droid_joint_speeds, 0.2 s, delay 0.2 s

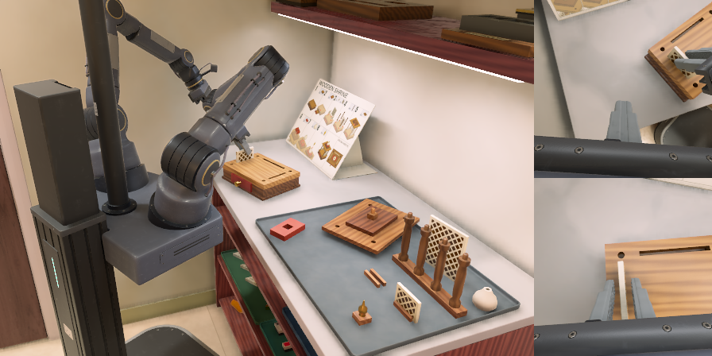R joints -16 62 34 95 88 -63 105, 511 73 97, 52 -6 -85, -11 -99 0, 21. L joints 13 23 2 100 9 38 109, 529 246 187, 36 -36 -86, -76 -65 -4, 0. Torso joints 541. Base. Camera -566 -1025 707, 67 61 -42, 68 -73 1

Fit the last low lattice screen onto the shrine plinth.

[0.16, -0.33, 0.06, 0.29, 0.12, -0.02, 0.03, 0.81, 0.00, 0.00, 0.00, 0.00, 0.00, 0.00, 0.00, 1.00, 0.000, 0.000, 0.000, 0.00]
